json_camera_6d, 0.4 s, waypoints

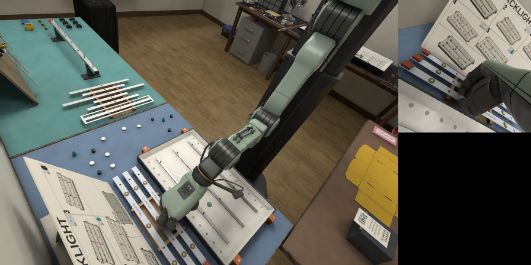R -73 266 629, -27 69 67, -74 30 -61, 8, tips 20 43 148, 30 69 149, 9 71 149, -13 49 74. Base. Camera 1469, 23 -67 -70
{"arm": {"position": [-0.073, 0.266, 0.629], "rotation": [0.620, 0.659, -0.426, -0.736, 0.300, -0.608], "gripper": 0.008, "thumb": [0.020, 0.043, 0.148], "index": [0.030, 0.069, 0.149], "middle": [0.009, 0.071, 0.149], "ring": [-0.013, 0.049, 0.074]}, "base": [0.000, 0.000, 0.000]}

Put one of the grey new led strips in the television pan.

{"arm": {"position": [-0.072, 0.264, 0.628], "rotation": [0.620, 0.659, -0.426, -0.736, 0.301, -0.606], "gripper": 0.000, "thumb": [0.020, 0.050, 0.146], "index": [0.031, 0.069, 0.150], "middle": [0.008, 0.068, 0.148], "ring": [-0.013, 0.050, 0.072]}, "base": [0.000, 0.000, 0.000]}
